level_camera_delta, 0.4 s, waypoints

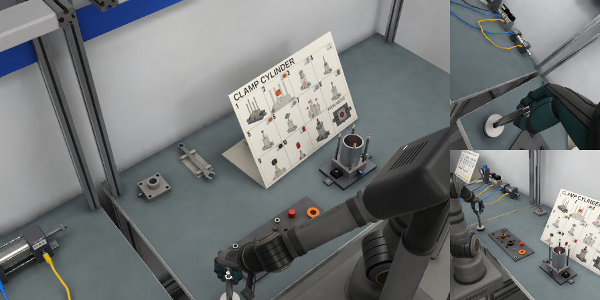R -25 1097 640, 0 100 0, -80 0 61, 8, tips 13 27 104, 20 50 105, 5 47 105. Base. Camera 1220, -2 72 69, 100 3 0

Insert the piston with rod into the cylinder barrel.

R508466511500502500492t501513496i498492498m499494498
